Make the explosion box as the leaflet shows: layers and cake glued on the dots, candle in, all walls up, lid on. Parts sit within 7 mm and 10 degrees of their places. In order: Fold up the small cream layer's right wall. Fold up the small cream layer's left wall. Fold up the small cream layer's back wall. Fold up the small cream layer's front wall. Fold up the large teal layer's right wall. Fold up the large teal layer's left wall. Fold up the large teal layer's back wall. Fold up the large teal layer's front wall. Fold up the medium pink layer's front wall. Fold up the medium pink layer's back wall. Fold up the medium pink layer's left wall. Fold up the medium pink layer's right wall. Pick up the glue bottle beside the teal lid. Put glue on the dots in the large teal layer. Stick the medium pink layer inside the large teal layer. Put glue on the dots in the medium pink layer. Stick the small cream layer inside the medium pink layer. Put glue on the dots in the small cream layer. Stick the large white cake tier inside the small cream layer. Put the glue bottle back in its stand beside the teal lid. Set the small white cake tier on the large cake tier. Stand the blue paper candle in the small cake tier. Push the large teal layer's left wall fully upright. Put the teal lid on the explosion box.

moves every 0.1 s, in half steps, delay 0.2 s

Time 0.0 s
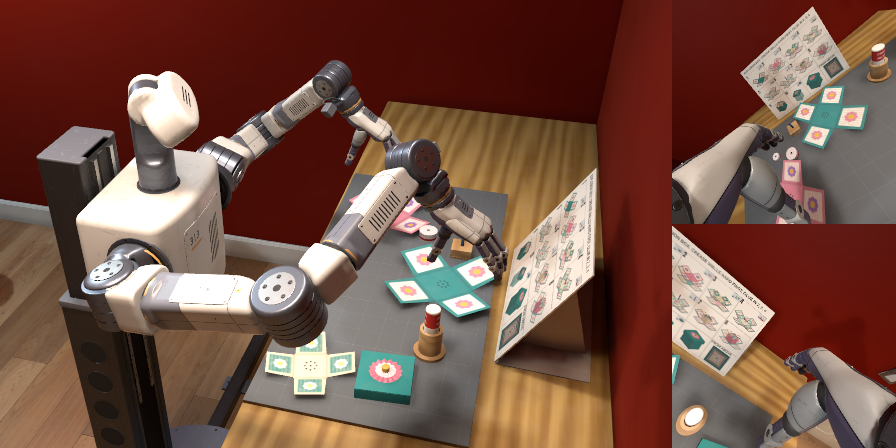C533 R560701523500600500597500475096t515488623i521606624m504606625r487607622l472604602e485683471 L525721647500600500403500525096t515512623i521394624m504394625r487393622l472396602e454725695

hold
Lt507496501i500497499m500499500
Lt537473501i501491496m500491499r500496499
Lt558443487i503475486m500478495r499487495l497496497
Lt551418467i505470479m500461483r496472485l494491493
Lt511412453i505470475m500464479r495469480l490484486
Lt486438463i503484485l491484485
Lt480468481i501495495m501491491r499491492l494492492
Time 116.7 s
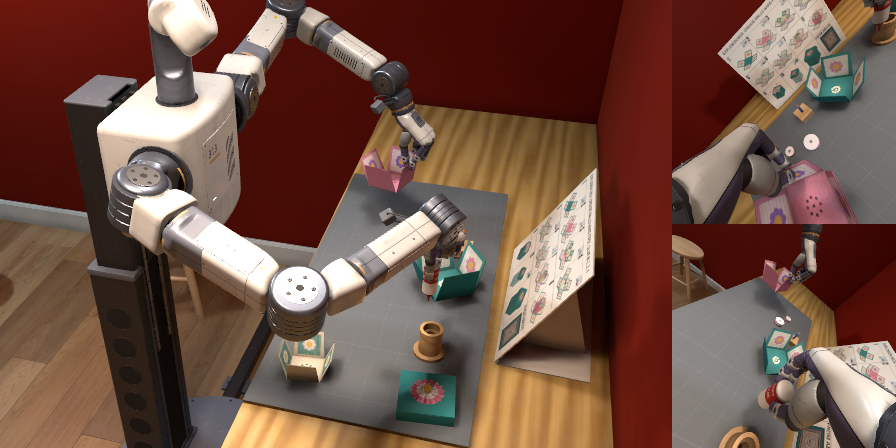C533 R552736564498600501525499597024t516527624i524566626m507566625r490543556l478542551e487696488 L550733669486599507412485545000t516462625i517451625m507455562r490457556l478458551e470654719

B500500500
R500500503i498494498m500495499
hold
hold
L507498475500508500500t501488495
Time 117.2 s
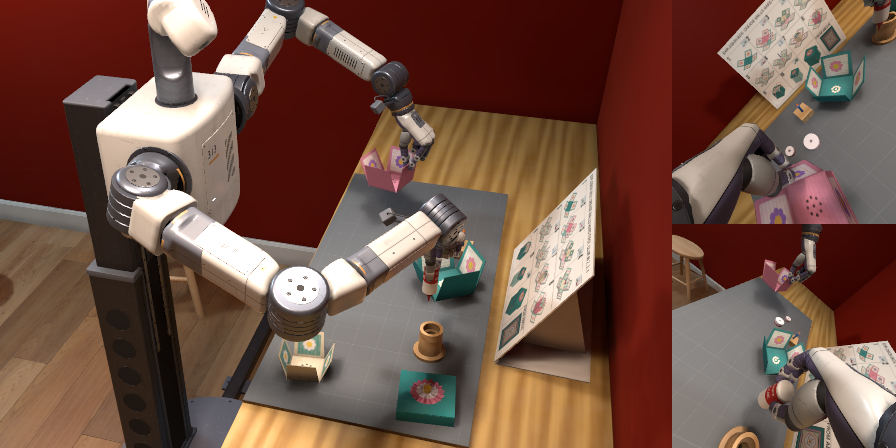C533 R552736564499600501525499597024t516526624i524566625m507566626r490543556l478542551e487696488 L550733670486599507412484545000t516462625i517451625m507455562r490457556l478458551e470654719

L512498453500514500500e524548503
L517498443500516500500e542512487
L519496436500516500500
L521496426500516500500
L522496415500516500500
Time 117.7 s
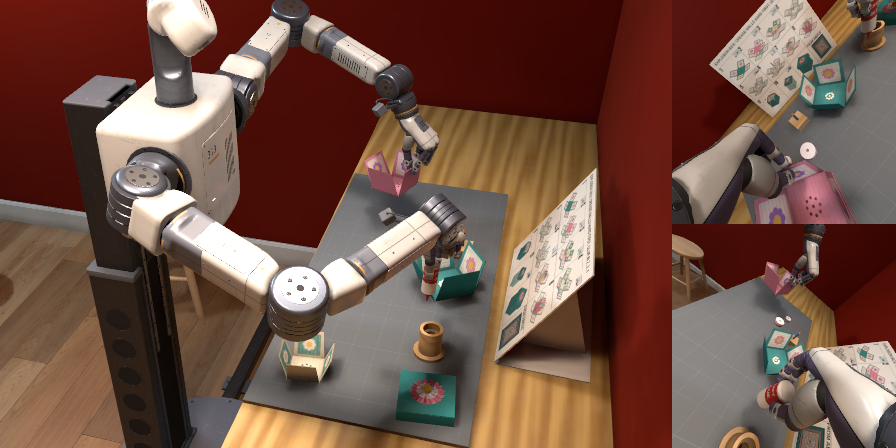C533 R552736565498600501525499597024t516526624i523566625m507566626r490543556l478542551e487697488 L553733661487599508416484553000t515462624i517451625m507455562r490457556l478458551e478656716

L527496405500518500500
L528496399498522501500
L530496394497522500500
Rt500511497 L529496396499522498500
L529496396499522498500
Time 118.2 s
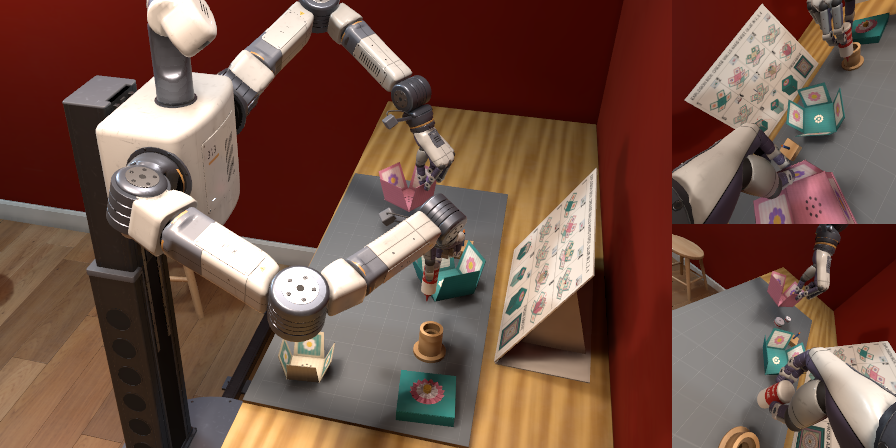C533 R552736564498600501525499597024t516526624i523566625m507566626r490543556l478542551e487697488 L559732637487599511427483566000t515462624i517451625m507455562r490457556l478458551e498643699

L530496394500522500500
L530498394500522500500
L529500396499522498500
L529502396497522500500
L526504408497522500500
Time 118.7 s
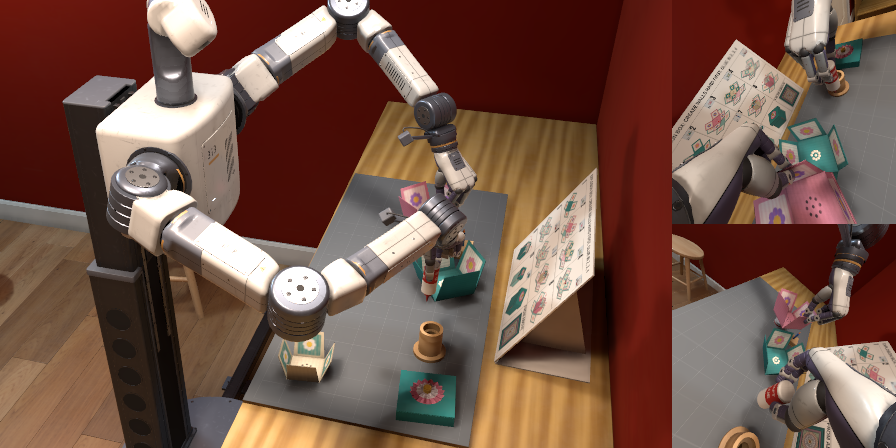C533 R552736564498600501525499597024t516526624i523566625m507566626r490543556l478542551e487697488 L566731610490599513441483579000t515462624i517451625m507455562r490457556l478458551e514643679

L519510425499522498500
L513510454499516498500
L506506479
hold
hold
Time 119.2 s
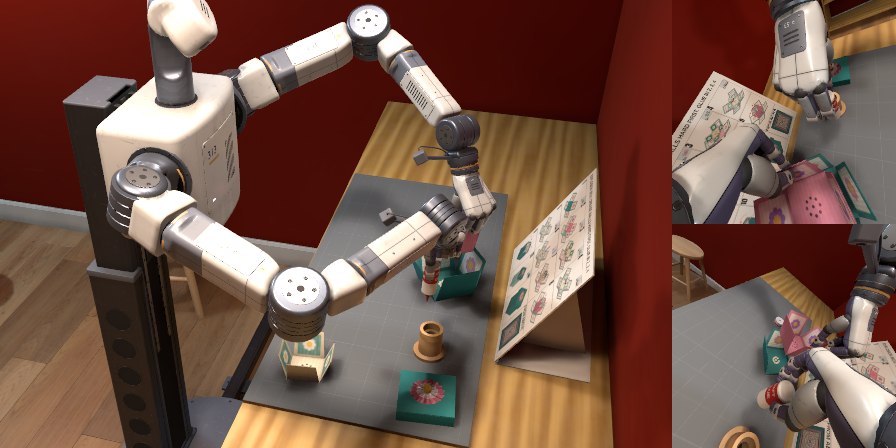C533 R552736564498600501525499597024t516526624i523566625m507566626r490543556l478542551e487697488 L572733590492599514456484588000t515462624i517451625m507455562r490457556l478458551e522649666

hold
hold
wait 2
R500498500 L500498503
Re502504499 Le497504500
Re503510500 Le496508501
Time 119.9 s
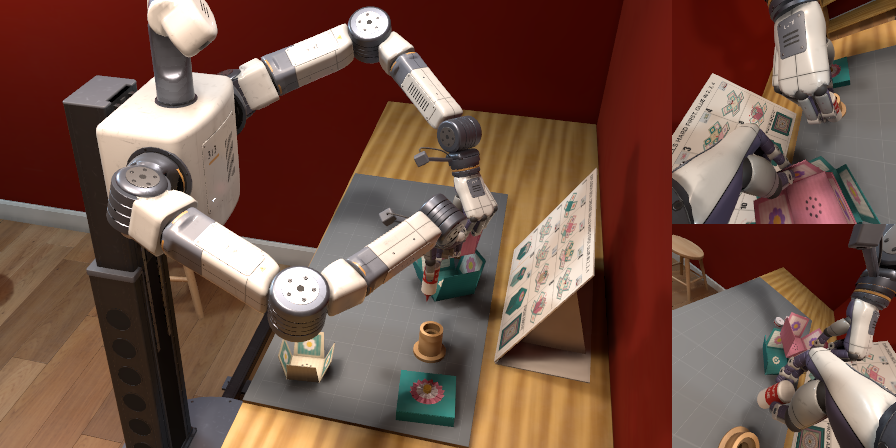C533 R552736564498600501525499597024t516526624i523566625m507566626r490543556l478542551e487697488 L572733590492599513456485588000t515462624i517451625m507455562r490457556l478458551e522649667

Re503514500 Le496514501
Re504512499 Le494516502
R498498501e504514499 Le494520502
Re504518499 L500498500e493522504
Re506520500 Le493522504
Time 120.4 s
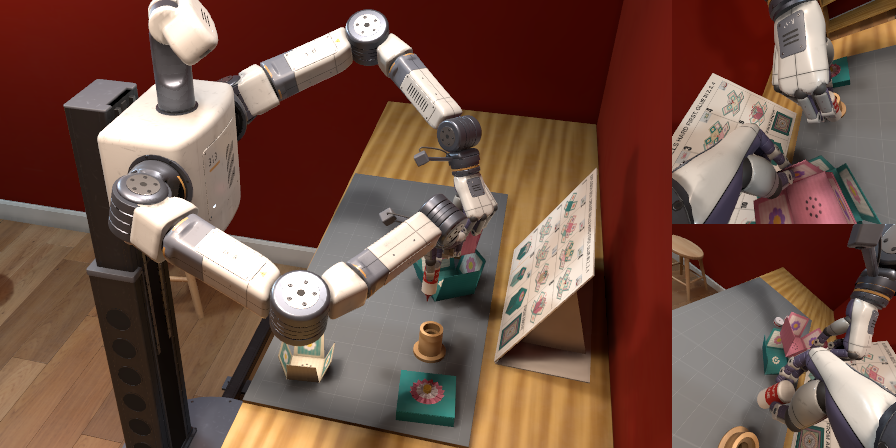C533 R552736564499600501525499597024t516526624i523566625m507566626r490543556l478542551e488700488 L572733591492599513456485588000t515462624i517451625m507455562r490457556l478458551e520652667

Re506520500 Lt503488496e491526502
Ri500495499m499494498e506520500 Le491528502
Re504522502 Le491528502
Re505522503 Le493528501
Re505522503 Le493528501
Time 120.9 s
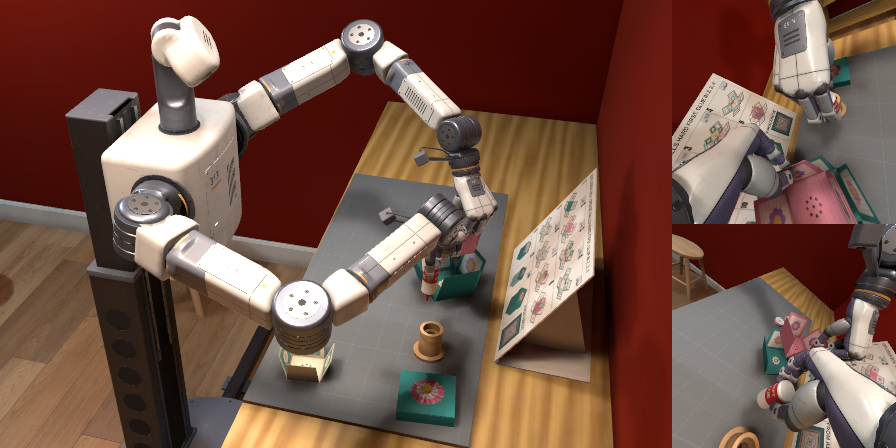C533 R552736564499600501525499597024t516526624i524566625m506566626r490543556l478542551e489705488 L572733591492599513456485588000t516462624i517451625m507455562r490457556l478458551e518659668

Re505520503 Le493530501
Re505520503 Le493530501
Re505520503 L500500500e493528498
Re504518505 Le493526498
Re504516505 Le496524498
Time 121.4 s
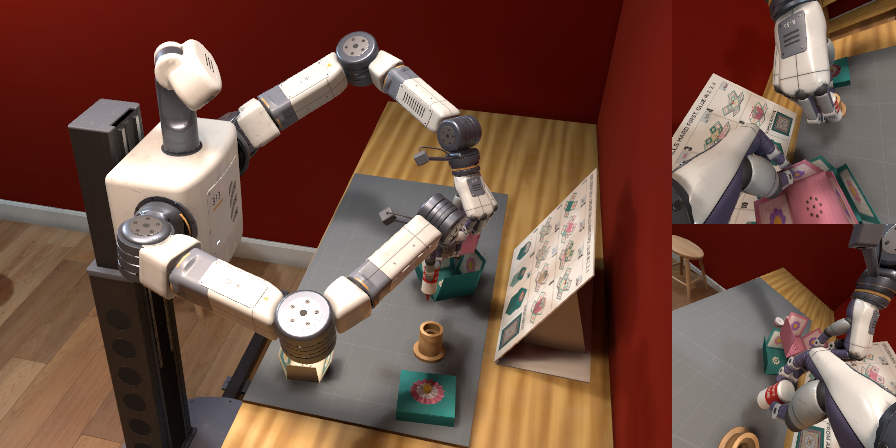C533 R552736564499600501525499597024t516527624i524566625m506566626r490543556l478542551e491711489 L572733591492599513456485588000t516462624i517451625m507455562r490457556l478458551e516666669

R500502500e503514503 Le496520498
R500502500e503512503 L500502500e497518497
Re503510503 Le497514497
hold
hold
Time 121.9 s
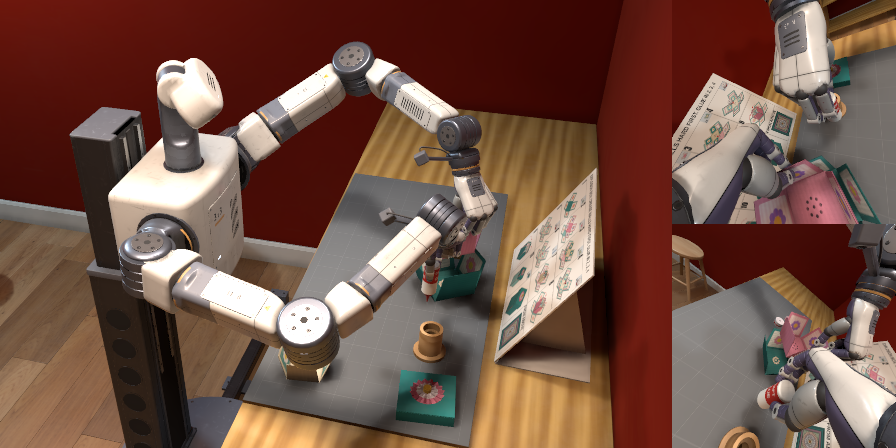C533 R552736564498600501525499597024t516527624i524566625m506566626r490543556l478542551e491714490 L572733591492599513456485588000t516462624i517451625m507455562r490457556l478458551e515671669

hold
hold
L500518500501502502500
R500502500 L500534500501502504500
L501556502
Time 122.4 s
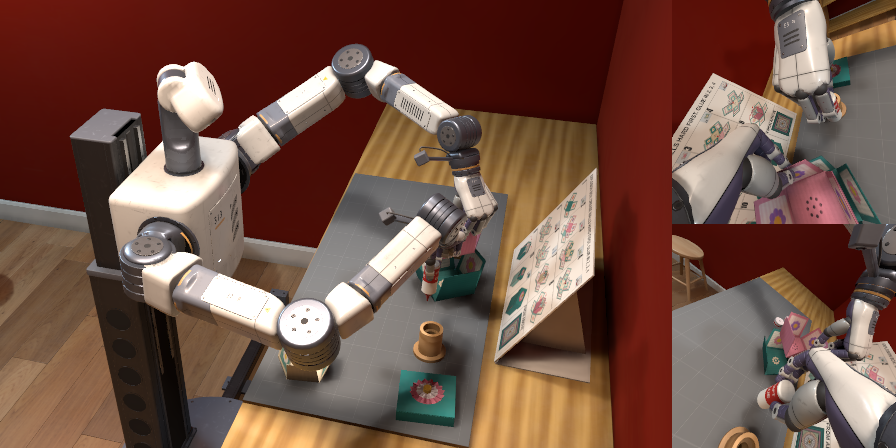C533 R552736564499600501525499597024t516527624i524566625m506566626r490543556l478542551e491714490 L572734591492599514456484589000t516462624i517450625m507455562r490457556l478458551e515672669

L501572502
L498578501
L498570501
L498554501
L500540500
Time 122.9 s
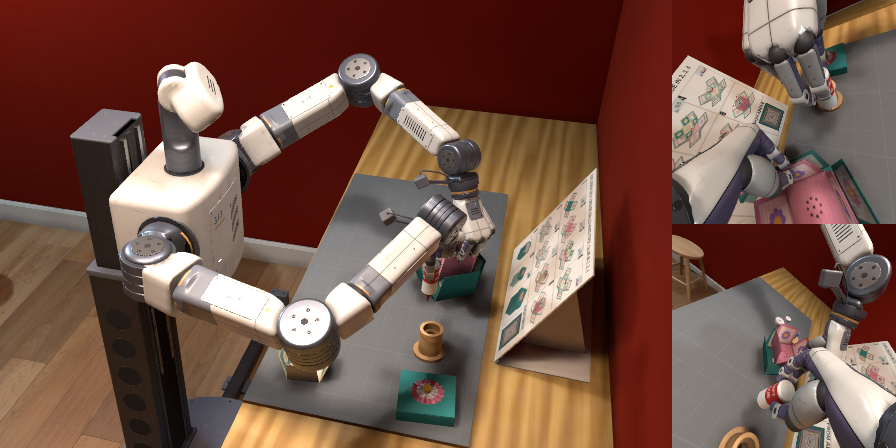C533 R552736564499600501525499597024t516527624i524566625m506566626r490543556l478542551e491714490 L571751591490599514457483589000t516462624i517450625m507455562r490457556l478458551e518678668

Rt499510498i499494499m500494497 L502528499
L500522497
L500518497
L500516497
L502510499
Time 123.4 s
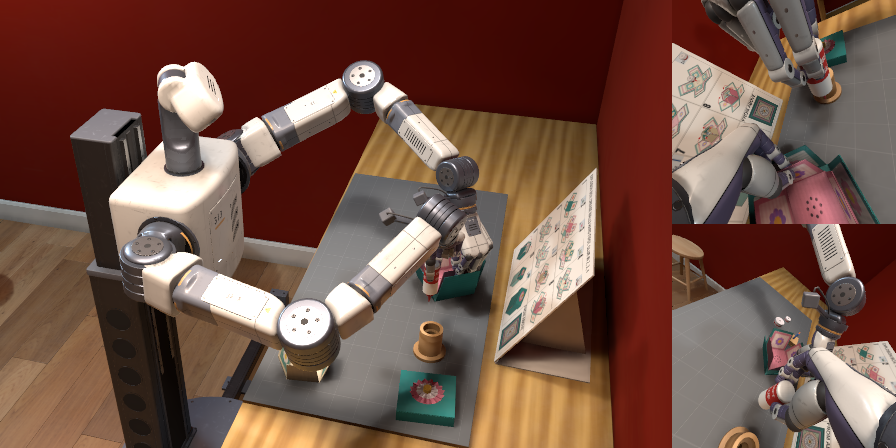C533 R552736564499600501525499597024t514526624i524565626m506565625r490543556l478542551e491714490 L572758591490599514457483589000t516462624i517450625m507455562r490457556l478458551e520681667

Rt502512497
L500500500
hold
hold
L500504500499500498500
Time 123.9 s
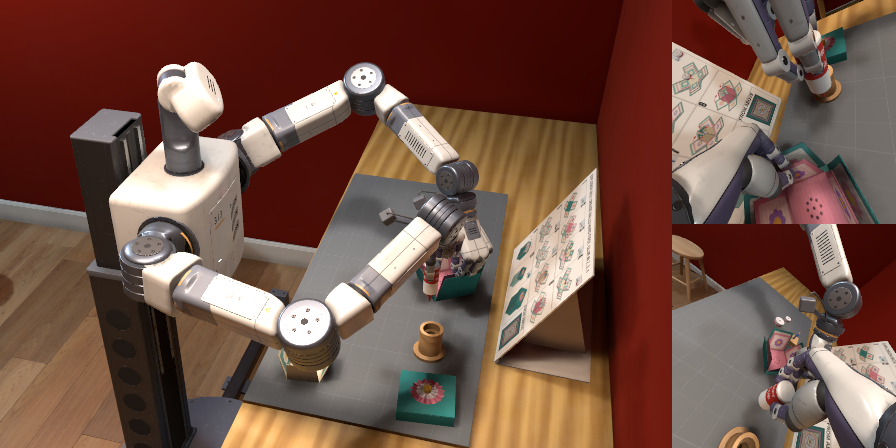C533 R552736564499600501525499597024t515526624i524565626m506565625r490543556l478542551e491714490 L572760590490599514457483589000t516462624i517450625m507455562r490457556l478458551e520682667

L502506499499502498500t501491497i500504498
Lt500497499i500501500
L498502501t500501500i500499500
Lt500503500i499497501
L498500504t500505500i499495501
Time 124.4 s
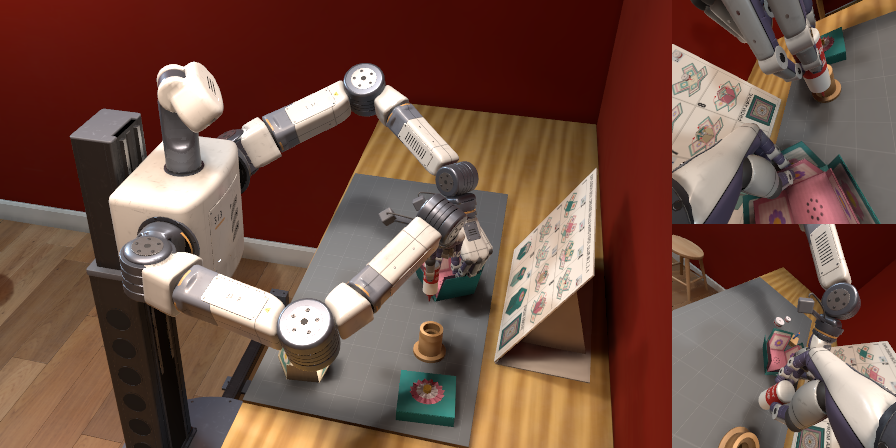C533 R552736564499600501525499597024t515526624i524565626m506565625r490543556l478542551e491714490 L572760590491599513457484589000t515463624i517450625m507455562r490457556l478458551e520682667

Lt500509500i498482502m500501505r500502504l501502502
Lt500507500i498486500m500502507r500501504l500501503
Lt500501500i499489500m500501508r500502507l501502506
Lt500496500i500498499m500500503r500500504l500501504
Li500501499m500500502
